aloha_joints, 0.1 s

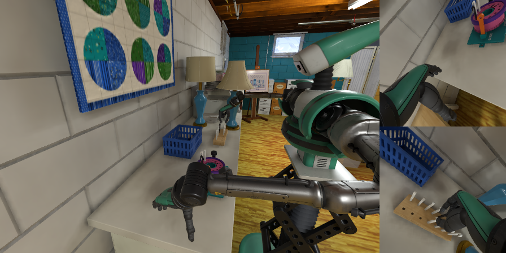R joints 120 103 -120 114 74 -54 16, 420 -455 148, 0 0 -100, 100 0 0, 8, tips 15 30 125, 15 63 126, 7 43 74, -10 40 66, -22 39 59. L joints 30 90 -36 92 116 -54 -48, 445 455 137, 0 1 -100, -77 63 0, 96, tips 15 17 120, 21 -111 122, 4 -112 123, -12 -112 118, -28 -109 99. Torso joints 355. Base. Camera 303 800 548, 28 -90 -34, -96 -29 -1
[0.527, 1.576, -0.631, 1.609, 2.025, -0.947, -0.832, 1.00, 0.015, 0.017, 0.120, 0.021, -0.111, 0.122, 0.004, -0.112, 0.123, -0.012, -0.112, 0.118, -0.028, -0.109, 0.099, 2.088, 1.801, -2.092, 1.989, 1.293, -0.947, 0.274, 0.08, 0.015, 0.030, 0.125, 0.015, 0.063, 0.126, 0.007, 0.043, 0.074, -0.010, 0.040, 0.066, -0.022, 0.039, 0.059, 0.355, 0.000, 0.000, 0.000]

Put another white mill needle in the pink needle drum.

[0.527, 1.575, -0.632, 1.607, 2.025, -0.947, -0.833, 1.00, 0.015, 0.017, 0.120, 0.021, -0.111, 0.122, 0.004, -0.111, 0.123, -0.013, -0.112, 0.119, -0.028, -0.109, 0.099, 2.097, 1.807, -2.139, 1.953, 1.299, -0.902, 0.219, 0.08, 0.015, 0.030, 0.125, 0.015, 0.063, 0.126, 0.007, 0.043, 0.074, -0.010, 0.040, 0.066, -0.022, 0.040, 0.059, 0.356, 0.000, 0.000, 0.000]
